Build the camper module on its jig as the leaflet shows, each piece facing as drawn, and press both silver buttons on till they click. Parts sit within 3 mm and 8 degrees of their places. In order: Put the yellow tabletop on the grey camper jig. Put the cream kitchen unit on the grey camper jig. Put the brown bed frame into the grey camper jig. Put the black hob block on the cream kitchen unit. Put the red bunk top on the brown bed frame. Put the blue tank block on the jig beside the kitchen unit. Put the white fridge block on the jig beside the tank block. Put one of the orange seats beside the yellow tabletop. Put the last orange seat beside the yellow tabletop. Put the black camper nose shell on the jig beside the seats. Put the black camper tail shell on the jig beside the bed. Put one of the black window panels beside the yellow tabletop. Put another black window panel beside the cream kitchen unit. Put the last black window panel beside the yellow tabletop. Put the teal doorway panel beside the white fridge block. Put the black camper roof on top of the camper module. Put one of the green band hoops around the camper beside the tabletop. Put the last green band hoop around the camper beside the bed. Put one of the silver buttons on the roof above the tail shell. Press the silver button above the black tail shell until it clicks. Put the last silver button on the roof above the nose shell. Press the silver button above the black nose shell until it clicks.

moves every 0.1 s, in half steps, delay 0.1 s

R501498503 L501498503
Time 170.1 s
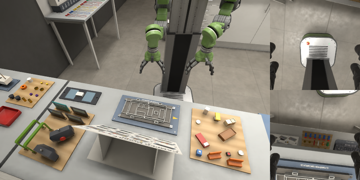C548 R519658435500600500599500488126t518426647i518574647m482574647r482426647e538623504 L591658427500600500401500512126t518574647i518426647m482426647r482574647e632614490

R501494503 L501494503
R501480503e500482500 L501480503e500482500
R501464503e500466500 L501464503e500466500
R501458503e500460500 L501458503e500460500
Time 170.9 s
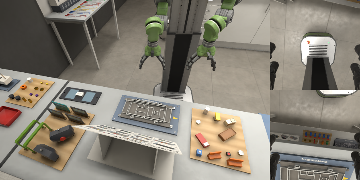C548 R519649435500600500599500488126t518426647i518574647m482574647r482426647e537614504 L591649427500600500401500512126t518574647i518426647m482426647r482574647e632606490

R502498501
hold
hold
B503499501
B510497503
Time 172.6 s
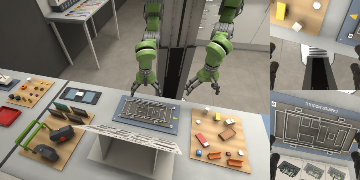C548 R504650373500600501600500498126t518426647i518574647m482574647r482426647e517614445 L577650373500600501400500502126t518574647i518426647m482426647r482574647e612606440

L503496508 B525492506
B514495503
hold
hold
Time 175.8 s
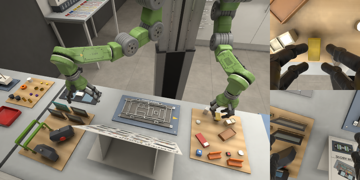C548 R419644375501600500600499499126t518426647i518574647m482574647r482426647e480598418 L603676361500600500404500528030t518525647i518479646m482479646r482521646e613616438

R428492543
R448492530
R471494518
R490496509
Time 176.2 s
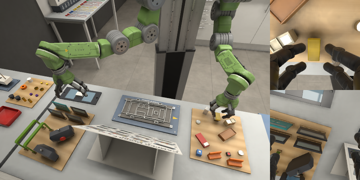C548 R406643381501600500600499499126t518426647i518574647m482574647r482426647e472595419 L603676361500600500404500528030t518523647i518477646m482477647r482523646e613616438

hold
hold
hold
R501498503
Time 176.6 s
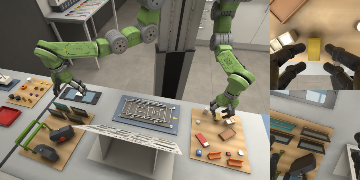C548 R406642381500600500600500499126t518426647i518574647m482574647r482426647e472595419 L603676361500600500404500528030t518523647i518477646m482477647r482523646e613616438

hold
hold
R503496503 L503498503
hold
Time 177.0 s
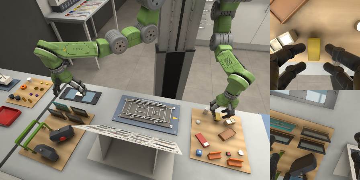C548 R406642382500600500600500499126t518426647i518574647m482574647r482426647e472595419 L603676361500600500404500528030t518523647i518477646m482477647r482523646e613615438

hold
hold
L502504496
L502510494
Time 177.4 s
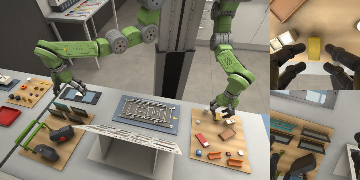C548 R406642382500600500600500499126t518426647i518574647m482574647r482426647e472595419 L603676361500600500404500528030t518523647i518477646m482477647r482523646e613616437

L502516494
L502522496
L501520498
L502514501
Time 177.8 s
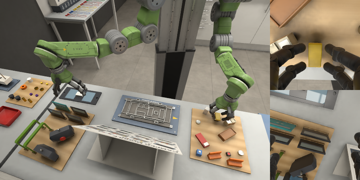C548 R406642382500600500600500499126t518426647i518574647m482574647r482426647e472595419 L603681359500600500404500528030t518523647i518477646m482477647r482523646e613617436

L501506503499500502500
L503502503
hold
Lt500497500i500503500m500503500r500498500
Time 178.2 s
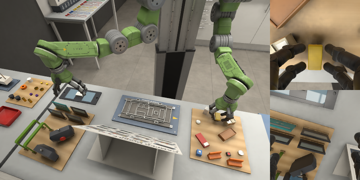C548 R406642382500600500600500499126t518426647i518574647m482574647r482426647e472595419 L604681360500600500404500528030t518523647i518477646m482477647r482523646e613617436

Lt500495500i500505500m500505500r500495500
Lt500495500
Lt500495500i500505500m500505500r500495500
Lt500498500i500502500m500505500r500495500
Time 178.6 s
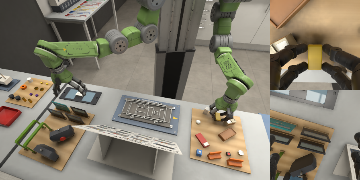C548 R406642382500600500600500499126t518426647i518574647m482574647r482426647e472595419 L604681359500600500404500528021t518518647i518481647m482481647r482519647e613617436

Lt500498499i500503499m500503499r500497499
Lt500495498i500509497m500508497r500492497
Lt500491497i500513495m500513495r500487495
Lt500491497i500514495m500513495r500487495
Li500513495
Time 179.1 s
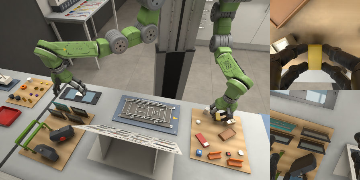C548 R406642382500600500600500499126t518426647i518574647m482574647r482426647e472595419 L604681359500600500404500528019t518517647i518482646m482482646r482518646e613617436

hold
hold
L501488503
L497472501
L479456498
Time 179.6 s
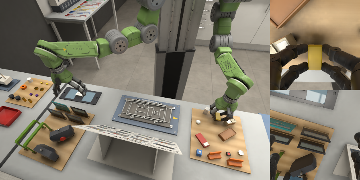C548 R406642382500600500600500499126t518426647i518574647m482574647r482426647e472595419 L603680359499600500404500528019t518517647i518482646m482483646r482518646e613617436

L455446494
L427456489
L406472486
L398486485
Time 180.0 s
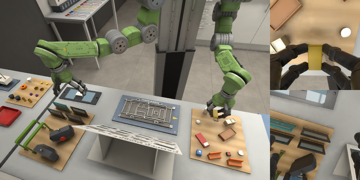C548 R406642382500600500600500499126t518426647i518574647m482574647r482426647e472595419 L591670357500600499404500528019t518517647i518482646m482483646r482518646e611614431

L394494488
L394498494
L393498502
L393500511
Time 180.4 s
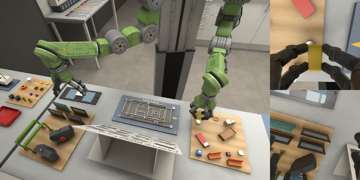C548 R406642381500600500600500499126t518426647i518574647m482574647r482426647e472595419 L568669355500600500404500528019t518517647i518482646m482483646r482518646e603614422

L396500519
L397498528
L398498537501502503500
L400502542
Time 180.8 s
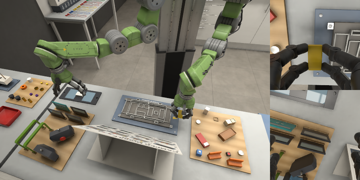C548 R406642382500600500600500499126t518426647i518574647m482574647r482426647e472595419 L545669360500600500404500528019t518517647i518482646m482483646r482518646e593613419

L403504544
L413512541
L426520536
L456524523
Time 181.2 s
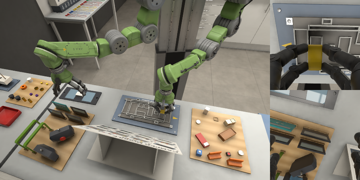C548 R406642382500600500600500499126t518426647i518574647m482574647r482426647e472595419 L524671369501600500404500529019t518517647i518482646m482483646r482518646e583612417

L485522511
L500516504
hold
hold
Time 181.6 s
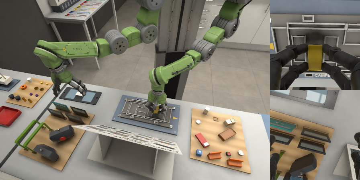C548 R406642382500600500600500499126t518426647i518574647m482574647r482426647e472595419 L520675371500600500404500529019t518517647i518482646m482483646r482518646e582613418

L502498501
hold
hold
L503500503
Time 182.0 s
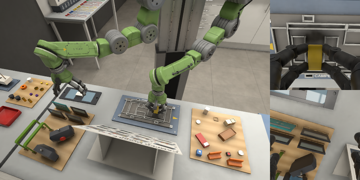C548 R406642382500600500600500499126t518426647i518574647m482574647r482426647e472595419 L520675371500600500404499529019t518517647i518482646m482483646r482518646e582613418

L502504505497500501500
L502506505
L503508503
L503508503
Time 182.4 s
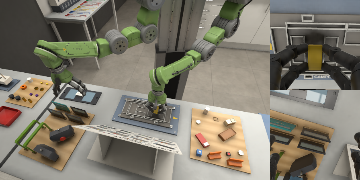C548 R406642382500600500600500499126t518426647i518574647m482574647r482426647e472595419 L520676371499600499404499529019t518517647i518482646m482483646r482518646e582614418

L502506501
L502502501
hold
Lt500491496i500512496
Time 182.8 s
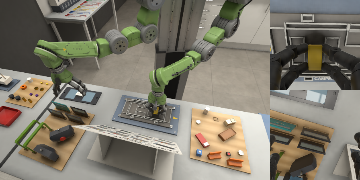C548 R406642382500600500600500499126t518426647i518574647m482574647r482426647e472595419 L520678371499600499404499529019t518517647i518482646m482483646r482518646e582614418

hold
R502498505 Lt500493497i500509497m500509497r500491497
R497498512 L501500503t500498499i500503499m500503499r500497499
R493496523 Lt500501500i500499500m500499500r500501500
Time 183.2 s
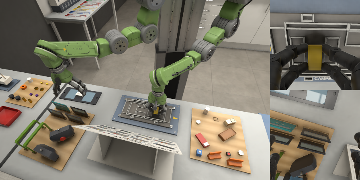C548 R406642382500600500600500499126t518426647i518574647m482574647r482426647e472595419 L520678371499600499404499529020t518518646i518482646m482482646r482518646e582614418

R481496544 Lt500501500i500499500m500499500r500501500
R473498565e489490526 Lt500502500i500499500m500498500r500502500e498502499
R470498572 Lt500502500i500498500m500498500r500502500
R470496570 Lt500503500i500497500m500498500r500503500
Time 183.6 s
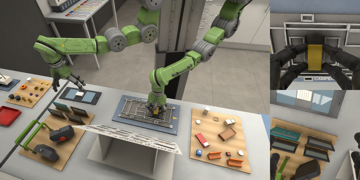C548 R399642396500600500600500499126t518426647i518574647m482574647r482426647e470593424 L520678371499600499404499529025t518520646i518479646m482480646r482521646e582615418

R478496552 L504488502i500498500m500498500r500502500
R489498532 L506474500500498500500t500502500m500498500r500502500
R496498516 L523464497500488500500i500499500
L542464494500476500500
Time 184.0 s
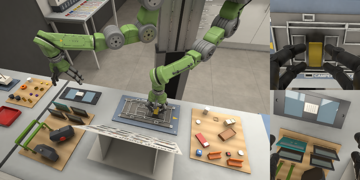C548 R396642402500600500600500499126t518426647i518574647m482574647r482426647e468593427 L523672370499600499403499523029t518523646i518478646m482478647r482523646e584614419

L560474491500466500500m500499500
L575486488501456498500
L580494486501452498500
L580498486501452498500
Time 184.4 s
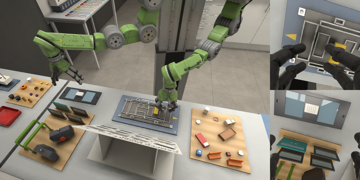C548 R397642402500600500600500499126t518426647i518574647m482574647r482426647e468593427 L536669368499600499400499495030t518523646i518477647m482477647r482523647e592616422

L580500486501452498500
L579500488501452498500
L580500486501452498500
R503498503 L580500486501452498500
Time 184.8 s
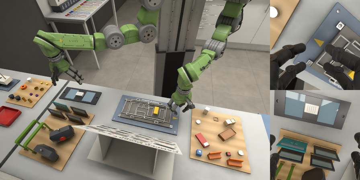C548 R396642402500600500600500499126t518426647i518574647m482574647r482426647e468593427 L553669364499600499408499460030t518523646i518477647m482477647r482523647e601618425

L580500486501452498500
L579500488501452498500
L579500488501452498500
L580500486499454497500
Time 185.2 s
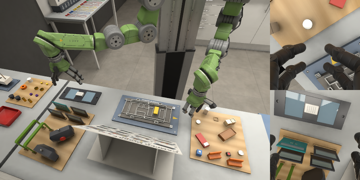C548 R397642402500600500600500499126t518426647i518574647m482574647r482426647e468593427 L570669361500600500429500430030t518523646i518477647m482477647r482523647e606619428

L580500486499454497500
L579500488500452500500
L579500488500452500500
L580500486501452498500
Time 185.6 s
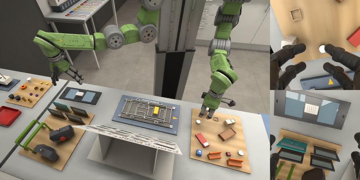C548 R397642402500600500600500499126t518426647i518574647m482574647r482426647e468593427 L589670357500600500462500407030t518523646i518477647m482477647r482523647e610621430

L580500486501452498500
L578500485501452498500
L578502485501454498500
L578504485499454497500
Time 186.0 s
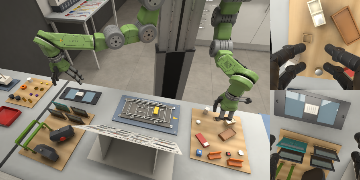C548 R397642402500600500600500499126t518426647i518574647m482574647r482426647e468593427 L606670353500600501497501400030t518523646i518477647m482477647r482523647e613621429

L573510487498458499500
L562518491500464500500
L538524497501478498500
L515524500499490497500
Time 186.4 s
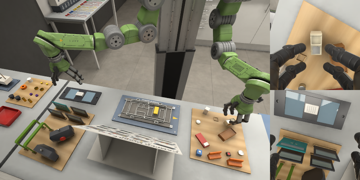C548 R397642402500600500600500499126t518426647i518574647m482574647r482426647e468593427 L617674352500600501520501402030t518523646i518477647m482477647r482523647e615623427

L504514502
hold
L501500503
hold
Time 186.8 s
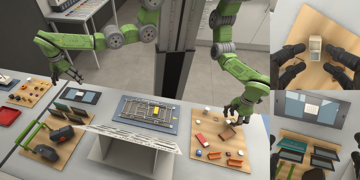C548 R396642402500600500600500499126t518426647i518574647m482574647r482426647e468593427 L617676351501600500521500402030t518523646i518477647m482477647r482523647e615624428

hold
hold
R504498502
R504498502
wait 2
L502506501
L502512501499500502500
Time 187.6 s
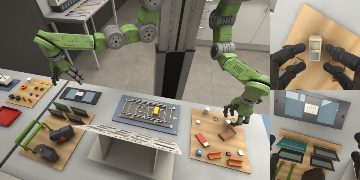C548 R397642402500600500600500499126t518426647i518574647m482574647r482426647e468593427 L617676351501600500520500402030t518523646i518477647m482477647r482523647e615624428

L502520501
L501524503
L503520503
L502514501
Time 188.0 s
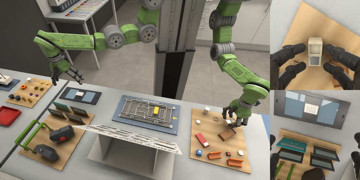C548 R397642402500600500600500499126t518426647i518574647m482574647r482426647e468593427 L617681351500600500520500402030t518523646i518477647m482477647r482523647e615625428

L502508501
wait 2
Lt500498500i500503500m500503500r500497500
Lt500496500i500505500m500505500r500495500
Lt500496500m500505500
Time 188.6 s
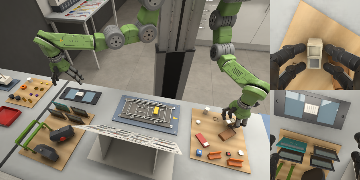C548 R397642402500600500600500499126t518426647i518574647m482574647r482426647e468593427 L617682351500600500520500402027t518522646i518478647m482478647r482522646e615625428

Lt500496500i500505500m500505500r500495500
Lt500496500i500505500m500505500r500495500
Lt500498500i500504499m500504499r500497499
Lt500495498i500508497m500509497r500492497
Lt500492496i500513494m500514494r500487494
Li500513495
Lt500492497r500487495
Lm500512496
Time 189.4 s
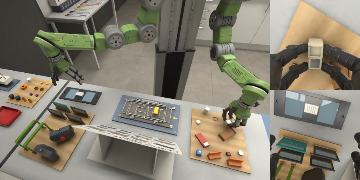C548 R397642402500600500600500499126t518426647i518574647m482574647r482426647e468593427 L617682351500600500520500402019t518518646i518483646m482483646r482518646e615625428

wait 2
L501488503
L501472503
L494450504
L481436505500502500500
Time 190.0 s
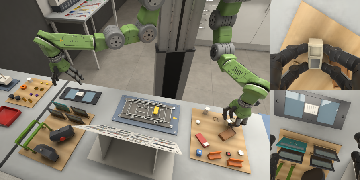C548 R397642402500600500600500499126t518426647i518574647m482574647r482426647e468593427 L617678351500600500520500402019t518518646i518483646m482483646r482518646e614624428

L450444509502506501500
L420460514502510501500
R502498501 L404480516500512500500
L400492516500512500500
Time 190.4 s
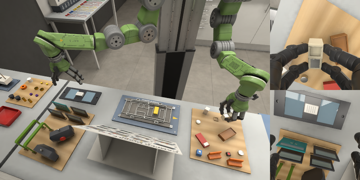C548 R397642402500600500600500499126t518426647i518574647m482574647r482426647e468593427 L601667354500600500514499401019t518518646i518483646m482483646r482518646e612621428

L399500518502512501500
L399500518501512503500
L399500518501512503500
L397498517501512503500
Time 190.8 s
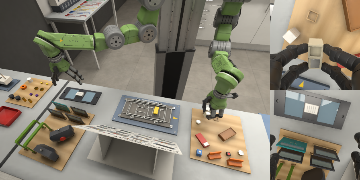C548 R397642402500600500600500499126t518426647i518574647m482574647r482426647e468593427 L581667357501600500506500400019t518518646i518483646m482483646r482518646e607622427

L396498519501512503500
L397498517499512502500
L399500518499512502500
L399498518501512503500
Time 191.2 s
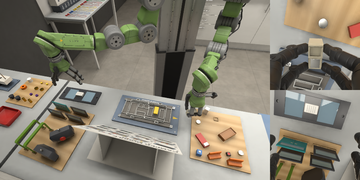C548 R397642402500600500600500499126t518426647i518574647m482574647r482426647e469593427 L556667361501600500496500400019t518518646i518483646m482483646r482518646e599621422

L397498517501512503500
L397498517498512504500
L399498518498512504500
L399498518499512502500
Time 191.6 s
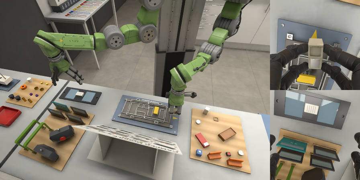C548 R397642402500600500600500499126t518426647i518574647m482574647r482426647e469593427 L533667365501600500487500401019t518518646i518483646m482483646r482518646e588619417

L397498517499512502500
L397498517501512503500
L398498516501512503500
L402502515498510504500
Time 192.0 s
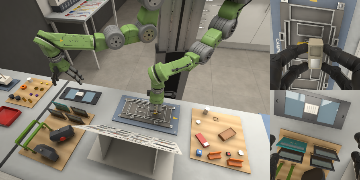C548 R397642402500600500600500499126t518426647i518574647m482574647r482426647e469593427 L513667368501600501479501402019t518518646i518483646m482483646r482518646e573612413

L418520515498508504500
L438534513498506504500
L467534506498504504500
L490526502
